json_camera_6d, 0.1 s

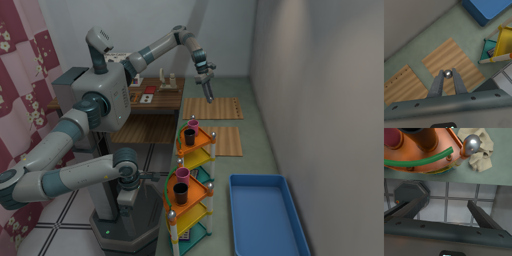R -193 313 899, 2 81 58, -14 58 -80, 128. L 110 -171 1480, 28 86 42, -55 50 -67, 26. Base. Camera 1031, -2 -81 -59
{"right": {"position": [-0.193, 0.313, 0.899], "rotation": [0.990, 0.064, -0.124, -0.137, 0.581, -0.802], "gripper": 0.128}, "left": {"position": [0.110, -0.171, 1.480], "rotation": [0.786, 0.045, -0.617, -0.551, 0.502, -0.666], "gripper": 0.026}, "base": [0.000, 0.000, 0.000]}

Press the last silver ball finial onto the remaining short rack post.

{"right": {"position": [-0.193, 0.313, 0.899], "rotation": [0.990, 0.063, -0.124, -0.137, 0.581, -0.802], "gripper": 0.128}, "left": {"position": [0.085, -0.149, 1.413], "rotation": [0.753, 0.075, -0.654, -0.601, 0.483, -0.637], "gripper": 0.000}, "base": [0.000, 0.000, 0.000]}
